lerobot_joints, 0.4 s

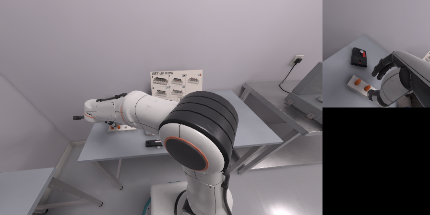R joints -50 10 108 -62 50 69, 527 390 905, 9 0 -100, 100 -1 9, 43, tips 21 35 177, 34 99 178, 9 99 178, -14 57 94, -30 55 84. Torso joints 383. Base. Head -6 42. Camera 24 149 1457, 74 -8 -67, -10 -99 0
{"j1.pos": -49.8, "j2.pos": 10.3, "j3.pos": 108.1, "j4.pos": -62.0, "j5.pos": 50.0, "j6.pos": 68.5, "grip.pos": 31, "thumb_x.pos": 21.0, "thumb_y.pos": 34.5, "thumb_z.pos": 177.0, "index_x.pos": 33.9, "index_y.pos": 98.6, "index_z.pos": 177.5, "middle_x.pos": 8.7, "middle_y.pos": 99.0, "middle_z.pos": 177.8, "ring_x.pos": -13.9, "ring_y.pos": 57.0, "ring_z.pos": 93.8, "little_x.pos": -30.5, "little_y.pos": 55.3, "little_z.pos": 84.2, "t1.pos": 383.4, "forward.pos": 0.0, "left.pos": 0.0, "turn_left.pos": 0.0, "pan.pos": -6.0, "tilt.pos": 42.0}

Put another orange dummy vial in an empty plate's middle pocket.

{"j1.pos": -49.8, "j2.pos": 12.3, "j3.pos": 110.1, "j4.pos": -64.7, "j5.pos": 47.1, "j6.pos": 74.0, "grip.pos": 21, "thumb_x.pos": 21.0, "thumb_y.pos": 42.6, "thumb_z.pos": 176.0, "index_x.pos": 33.9, "index_y.pos": 93.4, "index_z.pos": 177.5, "middle_x.pos": 8.6, "middle_y.pos": 90.3, "middle_z.pos": 177.8, "ring_x.pos": -13.9, "ring_y.pos": 57.1, "ring_z.pos": 94.0, "little_x.pos": -30.2, "little_y.pos": 55.3, "little_z.pos": 84.2, "t1.pos": 383.4, "forward.pos": -0.2, "left.pos": 0.0, "turn_left.pos": 0.0, "pan.pos": -5.9, "tilt.pos": 42.0}
